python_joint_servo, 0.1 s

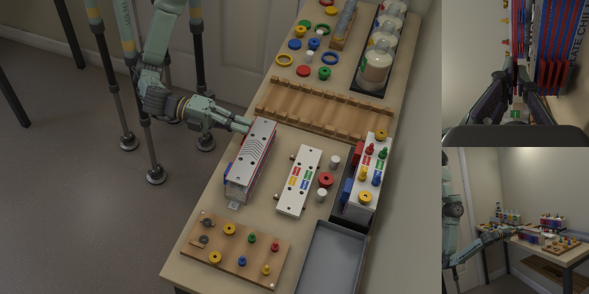R joints 132 21 -94 127 91 -57 40, 673 -151 86, 90 44 0, 0 0 -100, 4. Torso joints 594. Base. Camera 1169 -644 889, -48 40 -78, 65 76 -1
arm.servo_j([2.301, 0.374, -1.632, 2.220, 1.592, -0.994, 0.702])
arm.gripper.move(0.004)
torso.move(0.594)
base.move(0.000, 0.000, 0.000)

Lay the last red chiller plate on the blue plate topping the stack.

arm.servo_j([2.307, 0.387, -1.644, 2.222, 1.574, -1.000, 0.712])
arm.gripper.move(0.000)
